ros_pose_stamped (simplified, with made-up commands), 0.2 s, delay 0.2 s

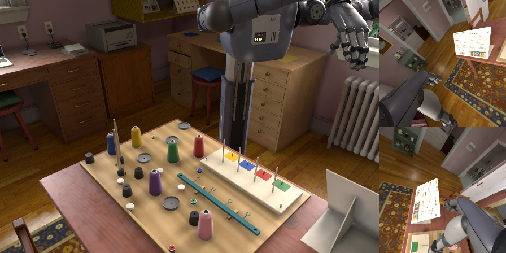R 600 -11 496, 0 0 -100, 100 0 0, 96, tips 15 -12 123, 21 106 124, 4 106 125, -13 107 122, -28 104 102. L 394 361 470, 0 0 -100, -100 0 0, 96, tips 15 12 123, 21 -106 124, 4 -106 125, -13 -107 122, -28 -104 102. Base. Camera 1239 -603 746, -83 21 -52, 24 97 -1
right_pose: {position: {x: 0.6001, y: -0.0110, z: 0.4959}, orientation: {x: 0.707, y: 0.707, z: 0.000, w: 0.002}}
right_gripper: {position: 0.0960}
right_thumb: {thumb_x: 0.0149, thumb_y: -0.0120, thumb_z: 0.1231}
right_index: {index_x: 0.0211, index_y: 0.1056, index_z: 0.1242}
right_middle: {middle_x: 0.0039, middle_y: 0.1063, middle_z: 0.1253}
right_ring: {ring_x: -0.0125, ring_y: 0.1067, ring_z: 0.1216}
right_little: {little_x: -0.0282, little_y: 0.1043, little_z: 0.1022}
left_pose: {position: {x: 0.3936, y: 0.3606, z: 0.4695}, orientation: {x: -0.707, y: 0.707, z: -0.001, w: 0.001}}
left_gripper: {position: 0.0960}
left_thumb: {thumb_x: 0.0150, thumb_y: 0.0120, thumb_z: 0.1231}
left_index: {index_x: 0.0211, index_y: -0.1057, index_z: 0.1242}
left_middle: {middle_x: 0.0040, middle_y: -0.1062, middle_z: 0.1253}
left_ring: {ring_x: -0.0125, ring_y: -0.1069, ring_z: 0.1215}
left_little: {little_x: -0.0281, little_y: -0.1044, little_z: 0.1022}
base: {forward: 0.0000, left: 0.0000, turn_left: 0.000}

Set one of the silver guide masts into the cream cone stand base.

right_pose: {position: {x: 0.6014, y: -0.0126, z: 0.4959}, orientation: {x: 0.707, y: 0.707, z: 0.000, w: 0.001}}
left_pose: {position: {x: 0.3948, y: 0.3583, z: 0.4693}, orientation: {x: -0.707, y: 0.708, z: -0.001, w: 0.000}}
base: {forward: 0.0388, left: -0.0038, turn_left: -0.202}
